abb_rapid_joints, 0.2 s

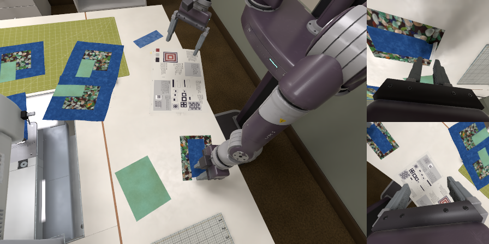R joints -8 -1 39 122 108 7 30, 391 -116 243, 37 17 -91, 74 -65 18, 94. L joints 18 28 68 71 -57 -9 29, 442 281 45, 33 -3 -94, 19 98 3, 30. Torso joints 760. Camera 602 391 676, -23 -43 -87, -94 32 9
T_ROB_R: MoveAbsJ [-7.9,-1.4,38.7,121.7,108.5,7.1,29.8], vmax, fine, tool0;
T_ROB_R: g_MoveTo 94.0;
T_ROB_L: MoveAbsJ [17.6,27.8,68.4,70.7,-56.7,-8.7,28.9], vmax, fine, tool0;
T_ROB_L: g_MoveTo 29.9;
Set_torso [760.3];

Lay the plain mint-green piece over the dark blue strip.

T_ROB_R: MoveAbsJ [-7.9,-1.2,38.6,121.7,108.4,7.1,29.8], vmax, fine, tool0;
T_ROB_L: MoveAbsJ [14.6,26.9,62.4,73.1,-53.3,-2.8,33.1], vmax, fine, tool0;
